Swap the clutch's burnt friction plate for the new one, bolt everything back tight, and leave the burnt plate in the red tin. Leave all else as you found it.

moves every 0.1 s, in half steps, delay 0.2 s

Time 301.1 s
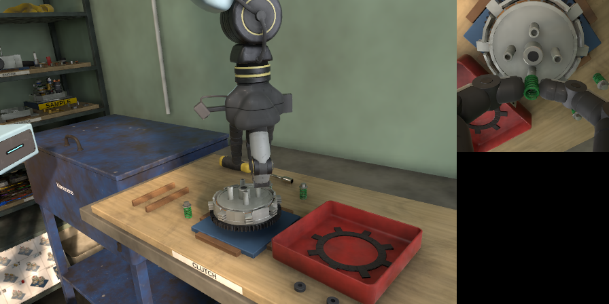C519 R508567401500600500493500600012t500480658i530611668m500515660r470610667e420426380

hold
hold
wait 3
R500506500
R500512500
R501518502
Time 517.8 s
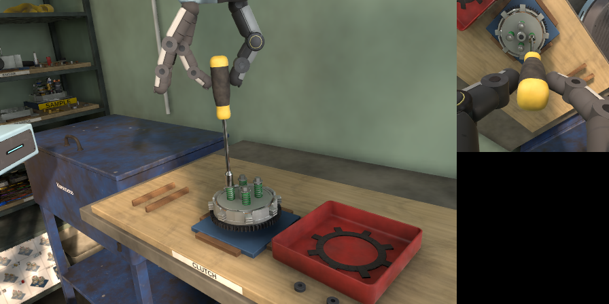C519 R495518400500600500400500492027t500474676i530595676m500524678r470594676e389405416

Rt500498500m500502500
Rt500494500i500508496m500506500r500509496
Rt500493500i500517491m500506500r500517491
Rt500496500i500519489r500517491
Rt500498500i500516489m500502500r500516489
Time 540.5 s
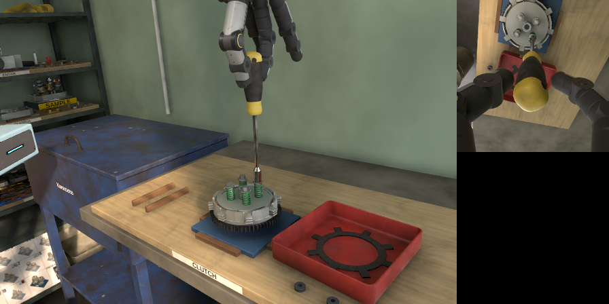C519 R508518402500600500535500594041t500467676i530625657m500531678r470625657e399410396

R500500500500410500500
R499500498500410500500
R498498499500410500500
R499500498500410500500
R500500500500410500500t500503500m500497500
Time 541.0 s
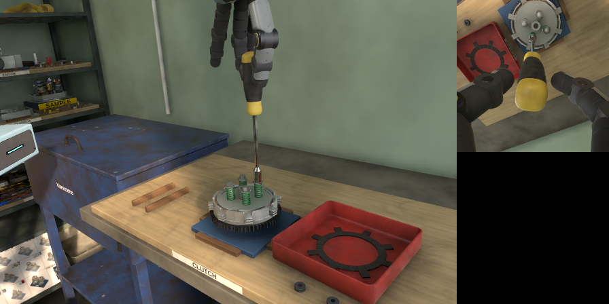C519 R508518401500600500455500589041t500467676i530625657m500531678r470625657e399411391

R500500500500410500500t500507500m500494500
R500500500500416500500t500506500m500491500
R500500500500446500500t500505500m500495500
Rt500501500m500499500
Rt500505498i500498502m500493497r500498501
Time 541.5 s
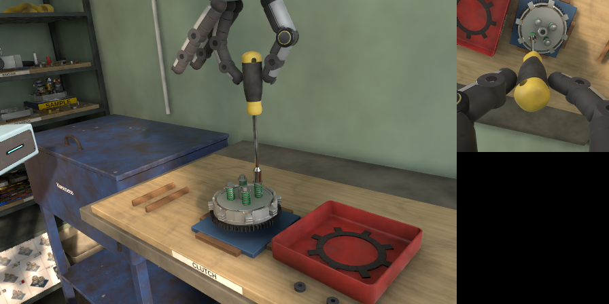C519 R508518401500600500405500532031t500471676i530625657m500525678r470625657e399412385

R500500500t500511496i500493506m500484494r500495505
R500500500500506500500t500515495m500478492r500493506
R500500500500536500500i500492506r500492506
R500498500500570500500i500492506r500492506
R500498500500588500500i500492506r500492506
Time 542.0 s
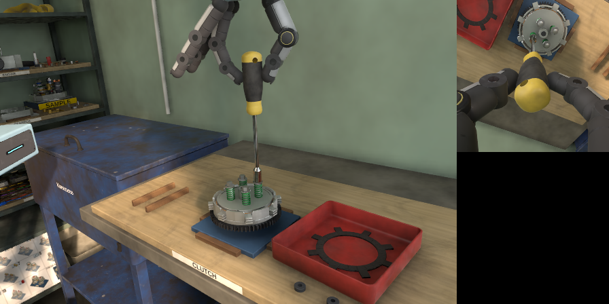C519 R508518401500600500405500532027t500473675i530619662m500524677r470619662e399412386

R500500500500592500500i500492505r500492505
R499500498500590500500i500492505r500492505
R499500498500590500500i500492505r500492505
R500500500500590500500i500492505r500492505
R500498500500590500500i500493504r500492504
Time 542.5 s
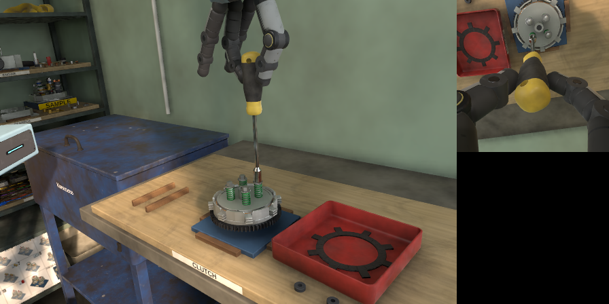C519 R508518401500600500456500590027t500473675i530607670m500524677r470607670e399411392

R500498500500590500500
R500500500500590500500
R500500500500590500500i500498500r500496502
R500498500500590500500
R500498500500592500500i500498501r500497501
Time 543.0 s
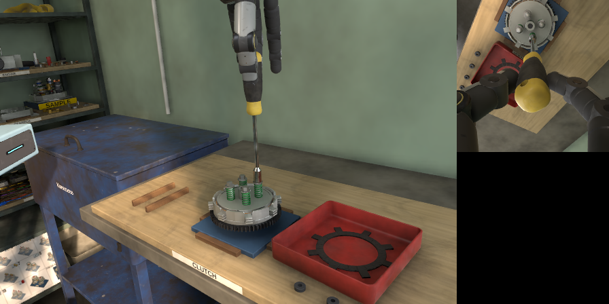C519 R508518401500600500535500594027t500473675i530599675m500524677r470598675e399410397

R500500500500592500500i500497501
R500500500500590500500
R499498498500590500500
R499498498500590500500
R499498498500590500500
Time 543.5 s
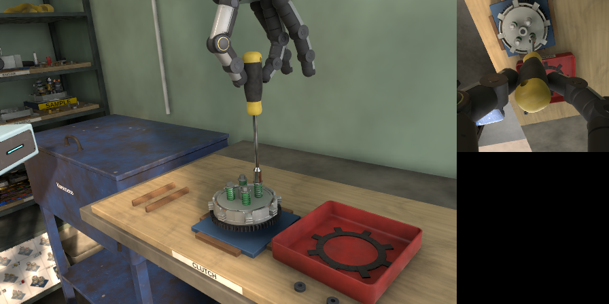C519 R508518401500600500593500538027t500473675i530594676m500524677r470594676e400410402

R500498500500590500500
R500500500500590500500
R499500498500590500500
R499498498498590501500
R499498498500590500500
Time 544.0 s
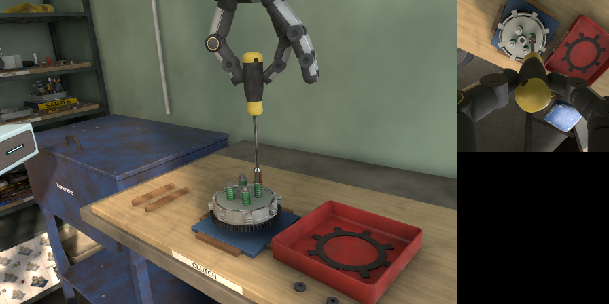C519 R508518401500600500591500458027t500473675i530594676m500524677r470594676e400410407

R498498501499590498500
R498498499499592498500
R498498501500590500500
R500500500500590500500
R500498500500590500500
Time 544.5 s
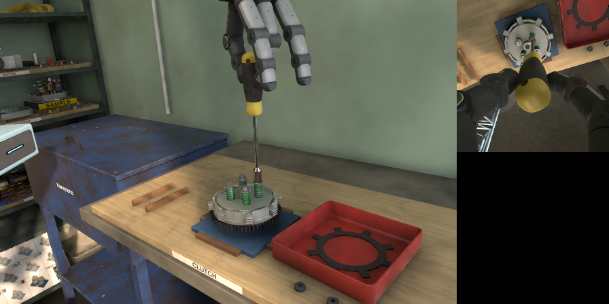C519 R508518401500600500531500405027t500473675i530594676m500524677r470594676e400410412

R498498501500590500500
R500498500500590500500
R499498498500590500500
R500498500500592500500
R498498501500590500500
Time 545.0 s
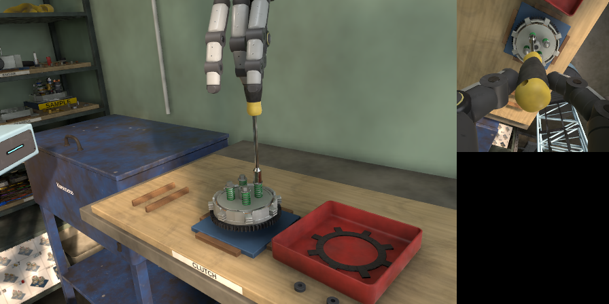C519 R508518401500600500452500412027t500473675i530594676m500524677r470594676e400411418

R498498501500590500500
R500498500498590501500
R500498500498584501500t500510497m500484495
R501498502500554500500t500503499m500494498
Rt500499500m500501500
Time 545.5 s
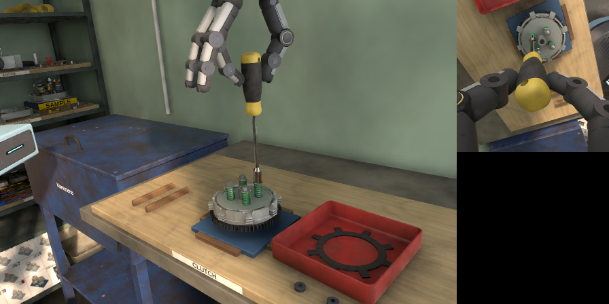C519 R508518401500600500403500475027t500473675i530594676m500524677r470594676e401412424

hold
R499500498500500500500t500499500
Rt500499500m500500499
Rt500497500m500502500
Rt500496500m500504500
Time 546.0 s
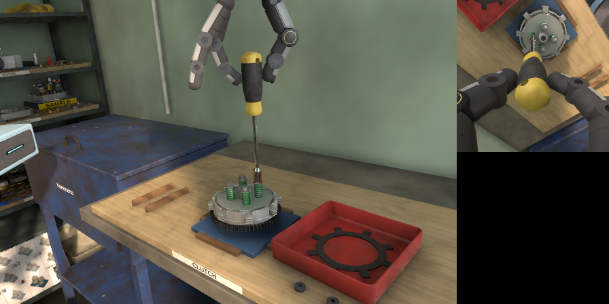C519 R508518401500600500400500491032t500471676i530594676m500526678r470594676e401412424

hold
Ri500514493r500514493
Ri500517491r500517491
Ri500521488m500501500r500521488
Ri500518488r500517488
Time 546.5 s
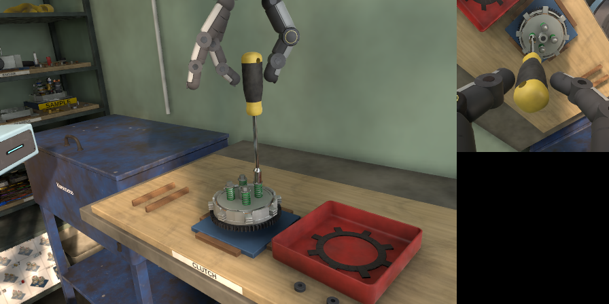C519 R508518401500600500400500491039t500467676i530605671m500530678r470605671e401412424

Ri500513490r500513490
Ri500507494r500506495
R500498500500494500500i500504496
R500498500500464500500i500504496r500504496
R500500500500430500500
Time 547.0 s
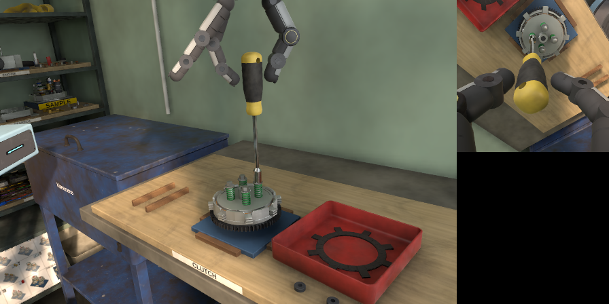C519 R508518401500600500401500489040t500467676i530622659m500531678r470622659e401412424

R500500500500412500500i500504496r500502498
R502500499500410500500i500503497r500504496
R502500499500410500500
R502500499500410500500
R500500500500410500500r500503497
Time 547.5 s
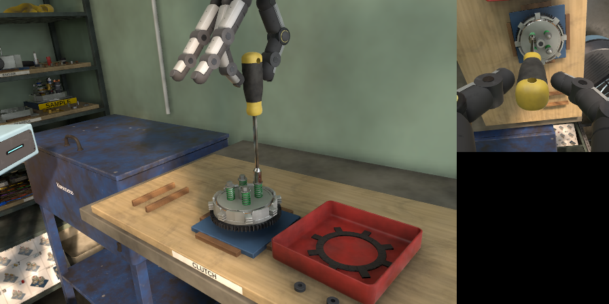C519 R508518401500600500433500426040t500467676i530621660m500531678r470622660e401411419

R500500500500410500500i500503497
R500500500500410500500
R502498499500410500500
R500498500500410500500i500503497r500503497
R500500500500410500500
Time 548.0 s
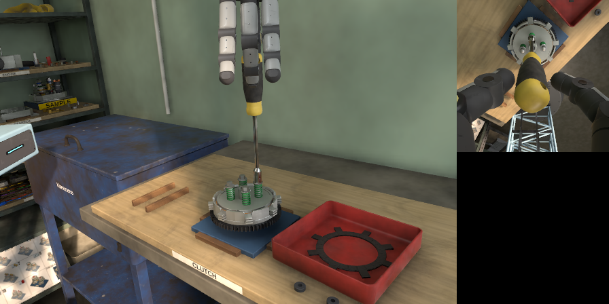C519 R508518401500600500508500400040t500467676i530619662m500531678r470621661e400410413

R500500500500410500500i500503497
R500500500501410502500i500506494r500503497
R501500502501410502500
R501502502500410500500r500503497
R500500500500410500500r500503497
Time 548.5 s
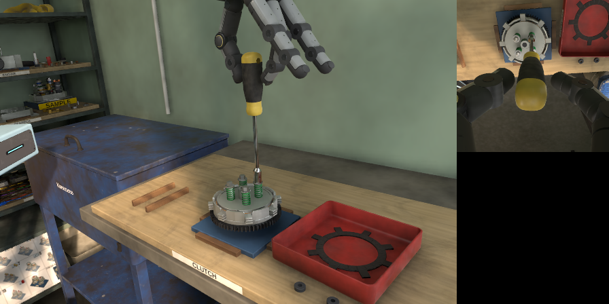C519 R509518401500600500578500438040t500467676i530618663m500531678r470619662e400410408

R498500501500410500500r500506494
R500500500500410500500
R500500500500410500500
R500500500501410502500
R500500500501410502500
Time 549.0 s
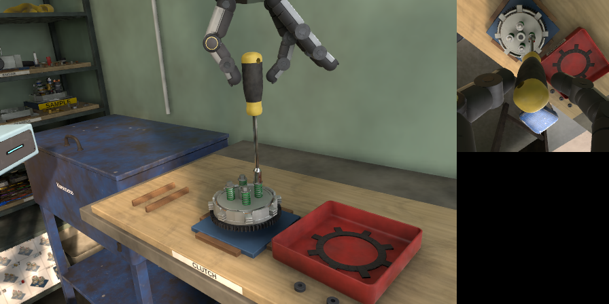C519 R509518401500600499599500515040t500467676i530619662m500531678r470619662e399410403

R500500500500410500500
R498500501500410500500
R498500501500410500500
R500500500500410500500
R500500500500410500500
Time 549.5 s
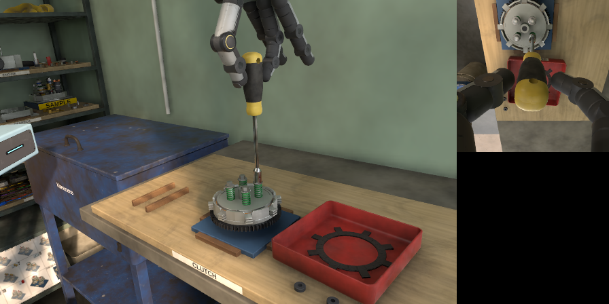C519 R508518401500600500557500582040t500467676i530619662m500531678r470619662e399410398

R498498501500410500500
R500500500500410500500
R500500500500410500500
R499500498500410500500
R499500498500410500500
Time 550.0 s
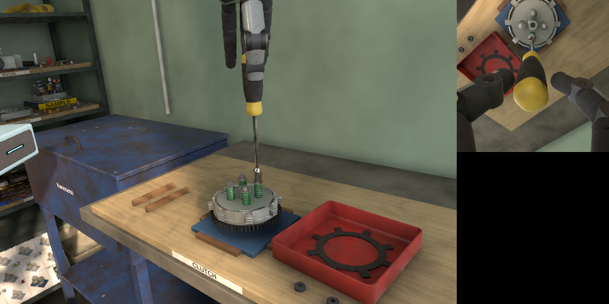C519 R508518402500600500478500598040t500467676i530619662m500531678r470619662e399410393

R499500498500410500500
R500500500500410500500t500503500m500498500
R500500500500410500500t500505500m500494500
R500500500500416500500m500491500
R499500498500446500500t500504500m500496500
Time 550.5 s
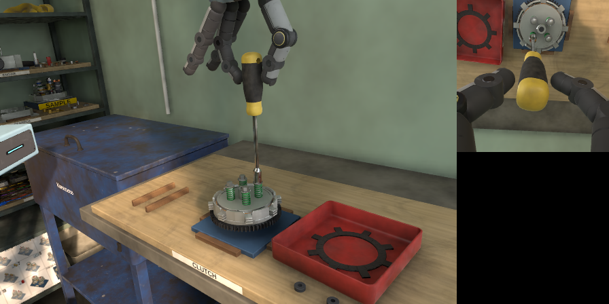C519 R508518401500600500414500551036t500469676i530619662m500529678r470619662e399411387

Rt500504500m500496500
R498500501500498500500t500502499m500496499
Rt500507498i500503498m500488496r500503498
R500500500500506500500t500512496i500499501m500480493r500499501
R500500500500536500500t500513496i500495504m500479492r500495504
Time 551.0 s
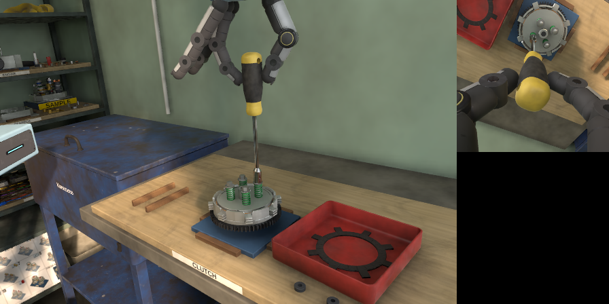C519 R508518401500600500404500529028t500473675i530619662m500524678r470619662e399412385

R501498502500570500500t500514495i500491506m500479492r500492506
R501498502500588500500i500492506r500492506
R500500500500590500500i500493505r500494504
R499498498500590500500i500492505r500494504
R500498500500590500500i500495503r500495503
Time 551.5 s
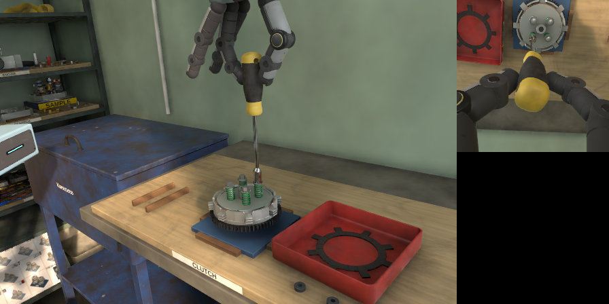C519 R508518401500600500435500576025t500474675i530611668m500522677r470611668e399411390

R500500500500590500500i500496502r500494503
R500498500500590500500i500496502r500495503
R500498500500592500500i500495502r500495503
R500498500500592500500i500495502r500495503
R500498500500590500500i500495502r500497502
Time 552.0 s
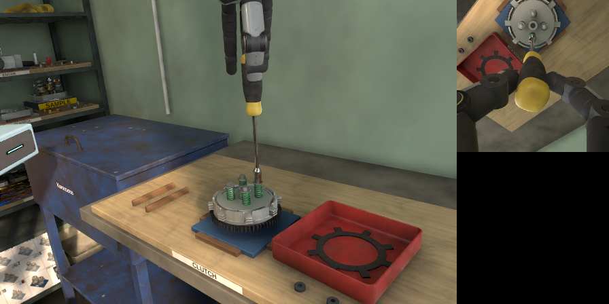C519 R508518401500600500512500599025t500474675i530602673m500522677r470603673e399410395

R499498498500590500500i500494502
R500498500500590500500
R500498500500590500500r500501499
R500498500500590500500
R499500498500590500500
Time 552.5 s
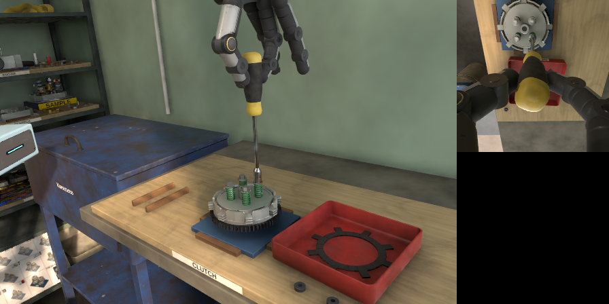C519 R508518401500600500581500559025t500474675i530594676m500522677r470600675e399410400

R499498498500590500500r500498501
R498498501500590500500
R500498500500590500500
R500498500500590500500
R499500498500590500500
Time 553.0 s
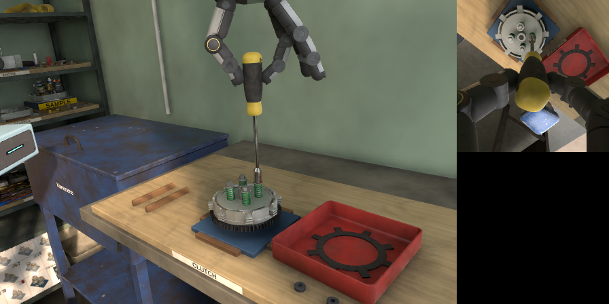C519 R508518401500600500598500482025t500474675i530594676m500522677r470599675e400410405

R498498499500590500500
R498498501500592500500
R499498498500592500500
R500498500500590500500
R500498500500590500500
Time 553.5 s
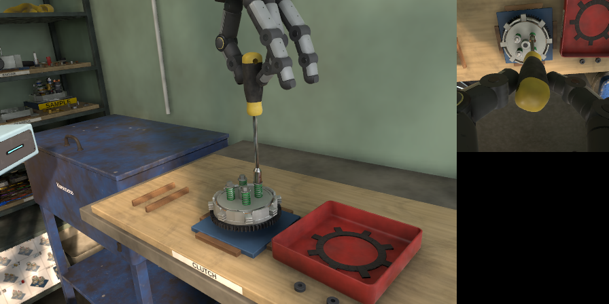C519 R508518401500600500553500415025t500474675i530594676m500522677r470599675e400410410

R498498501500590500500
R498498499500590500500
R499498498500590500500
R500498500500590500500
R500498500498590501500
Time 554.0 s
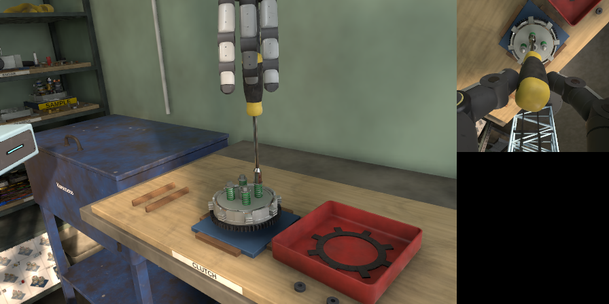C519 R508518401500600501475501403025t500474675i530594676m500522677r470599675e400410415

R498498501498590501500
R500498500500590500500
R500498500500590500500
R500498500500590500500
R498498501499584498500t500510497m500484495
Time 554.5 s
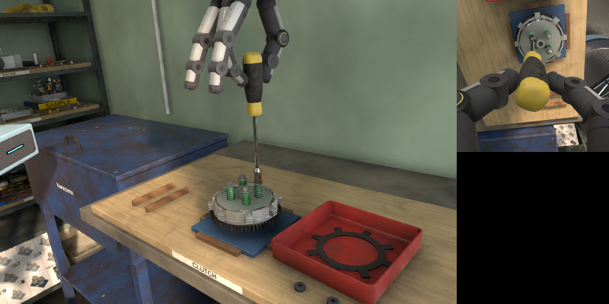C519 R508518401500600500412500452025t500474675i530594676m500522677r470599675e401411421

R498498501499554498500t500503499m500495498
R498498501500522500500t500499500m500501500
hold
Rt500499500
Rt500499500m500500499
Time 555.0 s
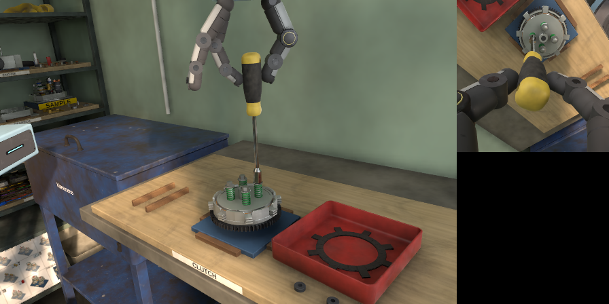C519 R508518401500600500400500491029t500472675i530594676m500524678r470599675e401412425

Rt500497500i500504498m500503500r500503498
Rt500494500i500512494m500507500r500511494
Ri500516491r500516490
Rt500497500i500520488r500518487
Rr500514489
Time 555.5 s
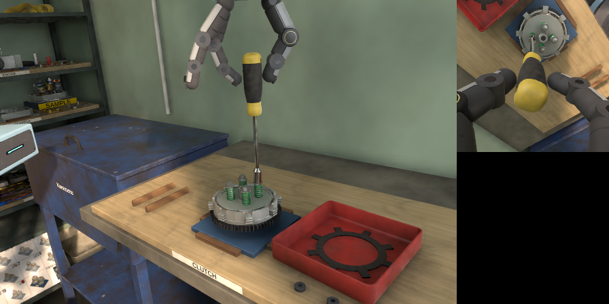C519 R508518401500600500400500491039t500467675i530604671m500530678r470609670e401412425

Ri500510494r500510492
Ri500507494r500506495
Ri500506495
hold
Rr500501499
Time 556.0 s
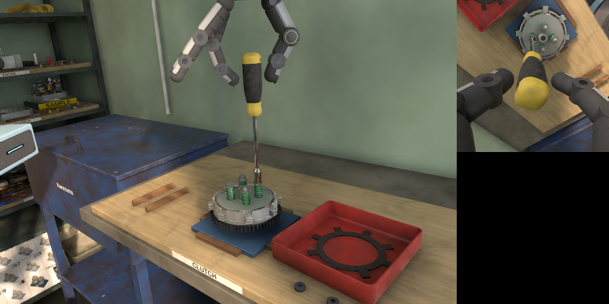C519 R508518401500600500400500491041t500466675i530621659m500531678r470624658e401412425

hold
hold
hold
R502500499500464500500
R502500499500426500500
R501500498500410500500
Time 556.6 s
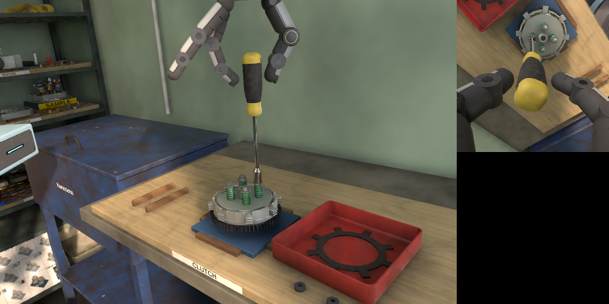C519 R508518401500600500402500482041t500466675i530624657m500531678r470625657e401412424

R499498498500410500500
R501500502500410500500
R500500500500410500500
R502500499500410500500
R500498500500410500500
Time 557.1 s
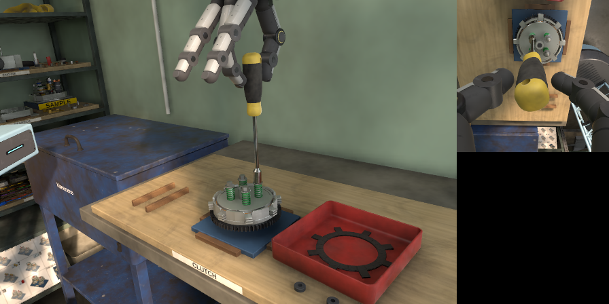C519 R508518401500600500446500416041t500466675i530624657m500531678r470625657e401411418

R501500502500410500500
R500500500500410500500
R500500500500410500500
R500500500500410500500
R500500500500410500500
